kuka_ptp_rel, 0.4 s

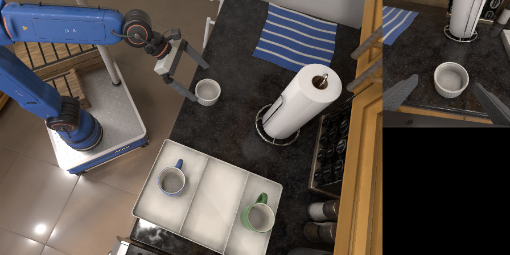R joints -69 -10 107 -25 41 -145, 567 477 63, 51 54 -67, 73 -69 0, 128. Camera 958 211 843, -30 20 -93, 44 90 5

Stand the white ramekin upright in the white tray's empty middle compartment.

PTP_REL {A1 2.56, A2 3.02, A3 -0.38, A4 1.13, A5 -3.46, A6 -1.90}
